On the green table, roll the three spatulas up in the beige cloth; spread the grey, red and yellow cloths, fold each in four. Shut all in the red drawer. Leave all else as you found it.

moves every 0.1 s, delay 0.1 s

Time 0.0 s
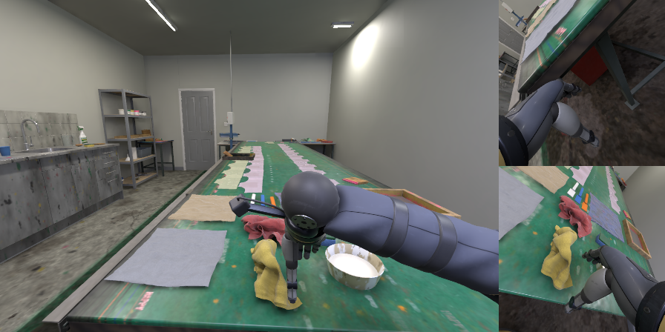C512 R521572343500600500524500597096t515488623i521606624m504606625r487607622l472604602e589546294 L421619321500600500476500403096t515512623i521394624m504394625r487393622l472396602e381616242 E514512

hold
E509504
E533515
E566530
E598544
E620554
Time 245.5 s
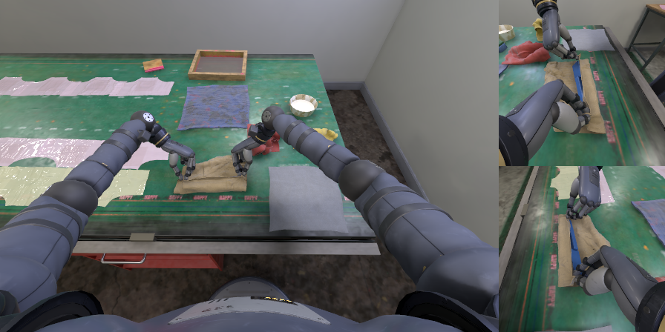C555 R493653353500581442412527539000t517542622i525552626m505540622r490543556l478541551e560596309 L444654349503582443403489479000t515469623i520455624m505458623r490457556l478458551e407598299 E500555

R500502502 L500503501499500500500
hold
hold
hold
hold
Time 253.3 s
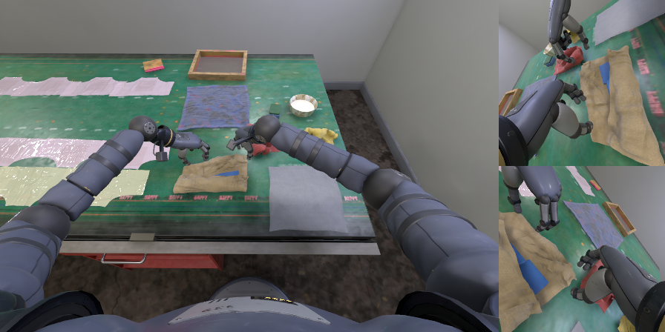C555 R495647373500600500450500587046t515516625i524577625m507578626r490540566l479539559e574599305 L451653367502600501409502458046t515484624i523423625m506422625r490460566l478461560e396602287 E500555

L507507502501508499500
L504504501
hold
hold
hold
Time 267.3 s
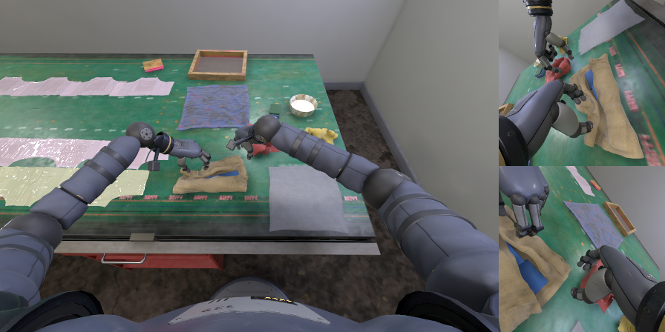C555 R495647372500600500450500587046t515516625i524577625m507578626r490540566l479539559e574599305 L451652358503600501405503469046t515483625i524423625m506423626r490460566l479461559e392602282 E500555

L483494507500489500500
L484496506500489500500
L487498506500491500500
L493500503500495500500
hold
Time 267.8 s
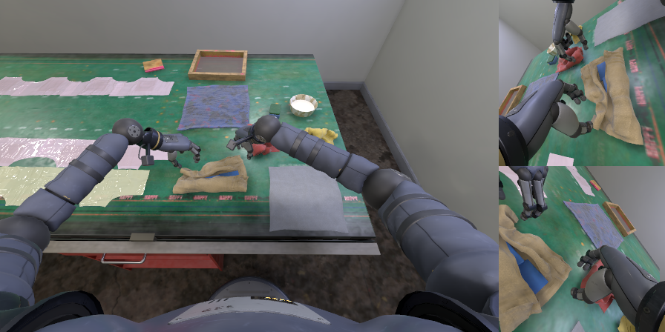C555 R495647373500600500450500587046t515516625i524577625m507578626r490540566l479539559e574599305 L443649362503600501413503451046t515483625i524423625m506423626r490460566l479461559e388600279 E500555

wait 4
L501500500
hold
hold
hold
R499500500 L500499499500497501500t500508500i500492500m500493500
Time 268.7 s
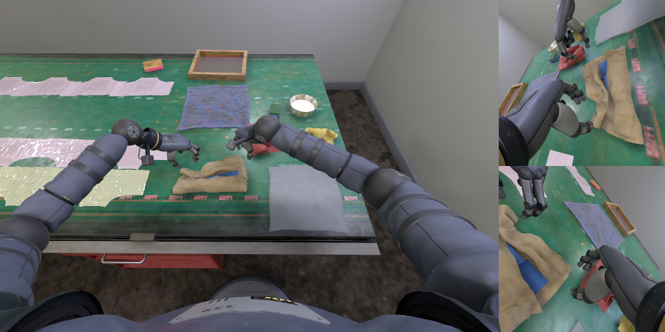C555 R495647372500600500450500587046t515516625i524577625m507578626r490540566l479539559e574599305 L443649362503600501413503451046t515483625i524423625m506423626r490460566l479461559e388601279 E500555

L500499498499493502500t500512500i500488500m500488500
R498500500499500499500 L500499496498490503500t500511500
R497500500 L500498496498488504500
R497500500498499499500 L500498496497487504500i500498500
R497501500 L500499496497487504500
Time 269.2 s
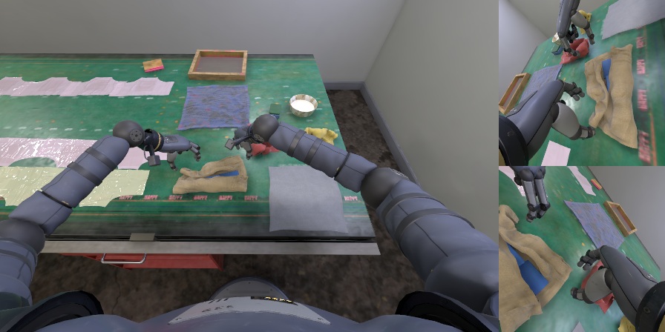C555 R494648372501600499450502586046t515516625i524577625m507578626r490540566l479539559e572599306 L443648360498600498423497437069t515495625i524411625m506411626r490460566l479461559e387600277 E500555

R497501500499499499500 L500499496497487504500
R498501500499499499500 L500499497497486503500
R498501500498499499500 L500499497496486503500
R498502500 L501499496496487503500
R498502500499500499500 L501500497496487503500
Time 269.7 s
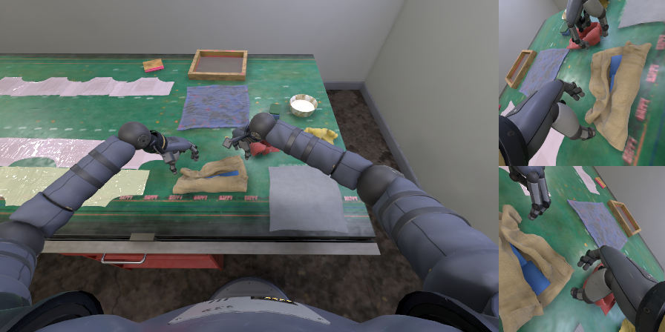C555 R493648373502600496448505585046t515516625i524577625m507578626r490540566l479539559e570598307 L442648358493599491440489421071t515496625i524411625m506411626r490460566l479461559e387601277 E500555

R498502500498499499500 L500500497496487502500
R498502500498499499500 L500500497496487502500
R498503500499499499500 L500500497496487502500
R498503500499499499500 L500500498496487502500e504500506
R498502500498499499500 L500500498495486502500
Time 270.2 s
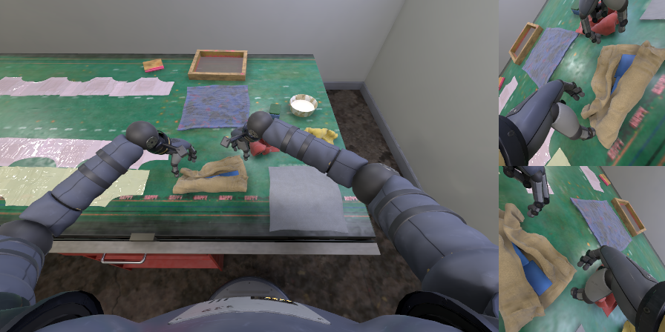C555 R492650372504600493447508585046t515516625i524577625m507578626r490540566l479539559e568597308 L442648356493598482462480409071t515496625i524411625m506411626r490460566l479461559e390602278 E500555

R499502500498499499500 L501500498495486502500
R499503500498499498500 L502501498495485501500
R498504499498499498500 L504502498494484501500
R498504498497498499500 L505503499494483501500
R499505498497498499500 L506504499494484500500
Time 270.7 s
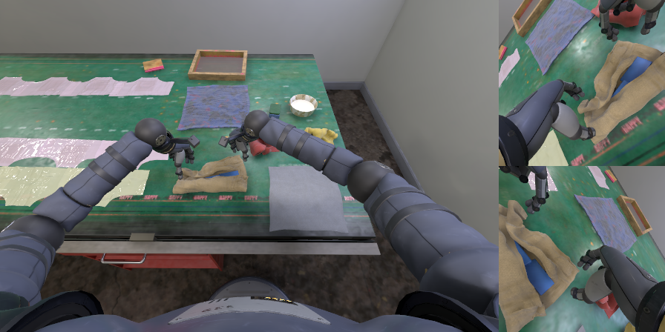C555 R491651372508599489445514583046t515516625i524577625m507578626r490540566l479539559e564597309 L444648354498595469493469405071t515496625i524411625m506411626r490460566l479461559e395604283 E500555

R499506498498499498500 L506504498495486500500
R499506498 L504505498497490500500
R500507498 L502506498498494500500
R500509498 L501509498
R500510499499500500500 L501512498
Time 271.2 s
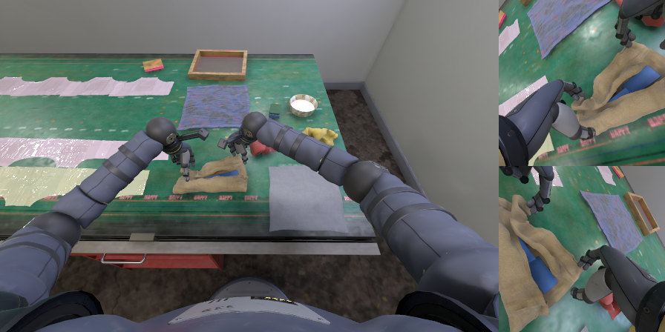C555 R490655371510599486445517582046t515516625i524577625m507578626r490540566l479539559e563597308 L446651353505593463512463408071t515496625i524411625m506411626r490460566l479461559e399606284 E500555

R500509500 L500513499500500500500
R500507500 L500511499
R500504499
L500501500
R500500500
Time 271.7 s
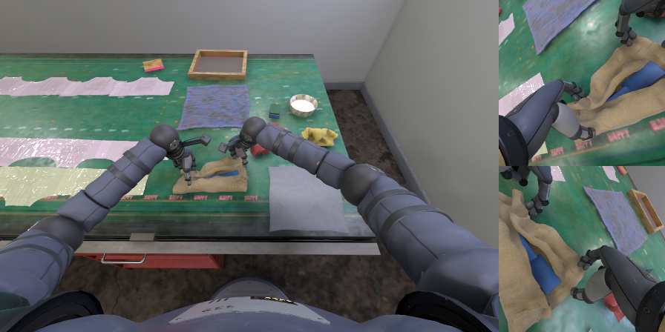C555 R490659371510598485445518581046t515516625i524577625m507578626r490540566l479539559e562599308 L446656353505593463512462408071t515496625i524411625m506411626r490460566l479461559e399608283 E500555

hold
hold
R500501500 L500501499500500498500
L499501498500500497500
R500502499 L499502498500499497500
R500502499 L499502498501499497500
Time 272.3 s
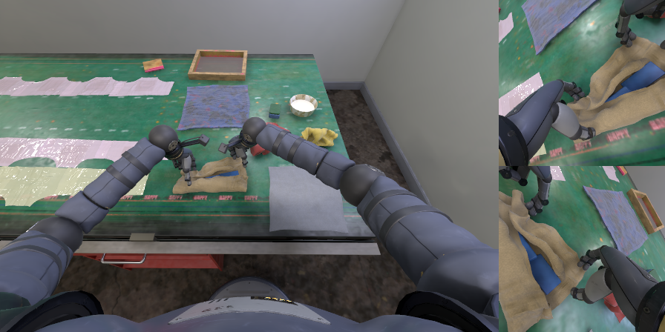C555 R490659371510598485445518581046t515516625i524577625m507578626r490540566l479539559e561599308 L446657352507593463511462408071t515496625i524411625m506411626r490460566l479461559e399608282 E500555

L499502499501500498500
hold
L500500500
hold
Rm499500500
R500501500
Rm499499500 Lm500500499
L500501500
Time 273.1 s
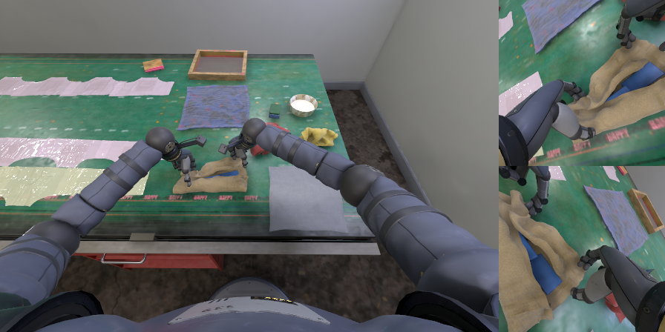C555 R490660371510598485445517581046t515516625i524577625m506577625r490540566l479539559e561599308 L446657352510593464511463408071t515496625i524411625m506411626r490460566l479461559e398609280 E500555

hold
R500502500i499501500
Rm501500500 Lm500500501
R501501500
Rm501501500
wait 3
R502501501i500502500 L499500502
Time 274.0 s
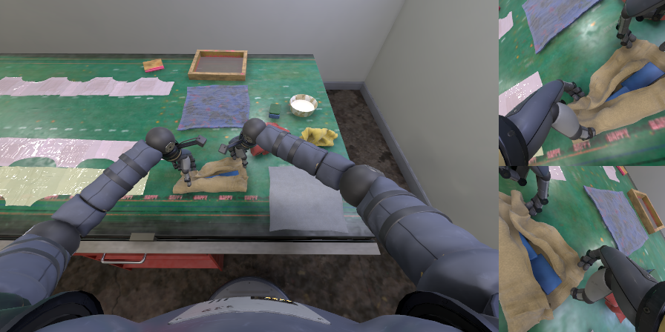C555 R490660371509599486444517581046t515516625i523577625m506577625r490540566l479539559e561599308 L446657352510593464511463408070t515496625i524411625m506411625r490460566l479461559e398609281 E500555

Rm500501500 L498501504m500499500
R503502502 L498501505
R504502502 L497500506
R505501502 L497500507
R505501503 L498501507
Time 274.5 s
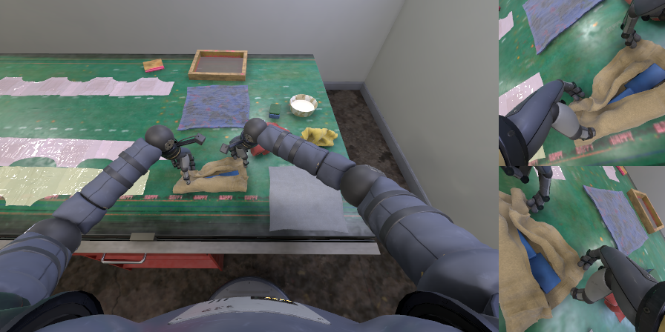C555 R491660371509599486444517581047t515516625i524578625m507578625r490540566l479539559e562599308 L445657355510593464511463408070t515496625i524411625m506411625r490460566l479461559e398608282 E500555

R504502503 L498501506m500498500
R504502502 L497501506
R505502502i500500501 L497501507m500496500
R505502503 L498501507
R505502503500500499500 L498501507
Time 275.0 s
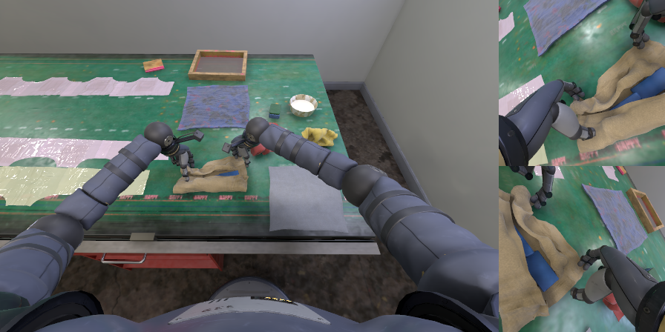C555 R493660372509599486444517581047t515516625i524578626m507578625r490540566l479539559e563599308 L443658358510593464511463408070t515496625i524411625m506412625r490460566l479461559e399608284 E500555

R505503503i499499500 L498501506
R505503502 L498501506m500496501
R505502502 L497501507m501495501
R505502502 L497501507
R504503502 L498501507
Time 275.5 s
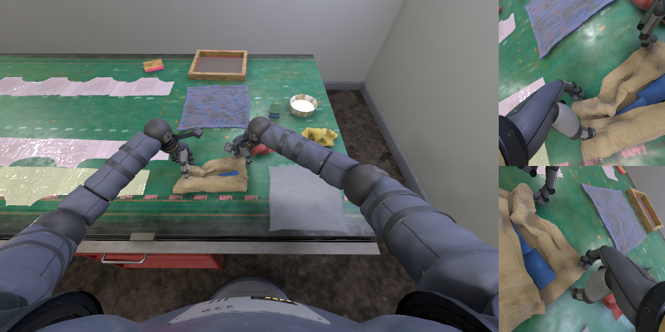C555 R494660373509599486444517581047t515516625i524578626m507578625r490540566l479539559e563599308 L442658361510593464511463408070t515496625i524411625m507412625r490460566l479461559e400607286 E500555

R504503502i499499499 L498501507m500494500
L498501507
R503502502i498500500 L499501506m499494500
Lm499494500
R502502501m499500501
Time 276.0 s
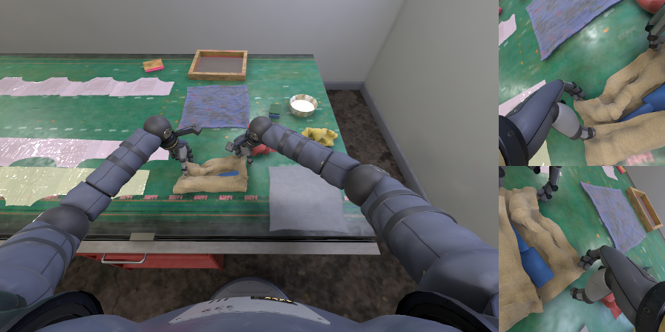C555 R495660373510599486444517581046t515516625i523577625m507578625r490540566l479539559e564599308 L441658364510593464511463408070t515496625i524411625m507412625r490460566l479461559e402606287 E500555

Ri500501500
L500501501m499494501
hold
L499501502
L498501503m500494500
R502503501 L498501504
Ri501501500 L497501505
L497501506
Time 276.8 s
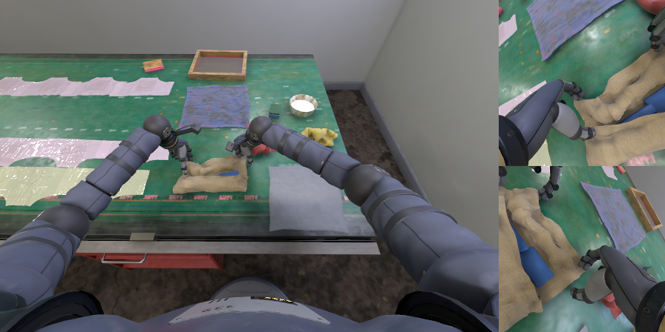C555 R495660373510599486444517581046t515516625i523577625m506577625r490540566l479539559e564599308 L441657365510593464511463408071t515496625i524411625m506410625r490460566l479461559e402606288 E500555

L497501506
R502503502 L497501506
L496501506
R502503501i500502501m500501500 L496501506
R503503501 L496501506m500496501
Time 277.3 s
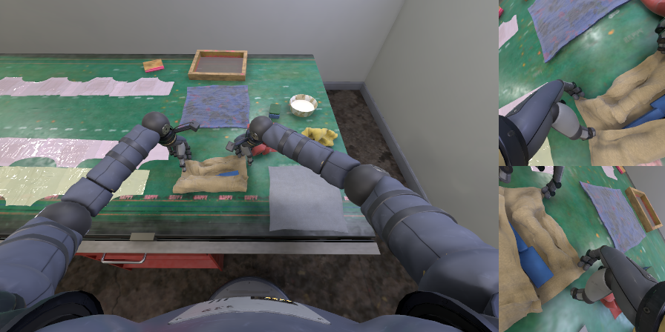C555 R495660374510599486444517581046t515516625i524577625m506577625r490540566l479539559e564599308 L439657368510593464511463408071t515496625i524411625m506410625r490460566l479461559e403605290 E500555

L497501505
L498501504m500497500
R502504502 L499501504
Ri499502500
Ri499503500 L500501501
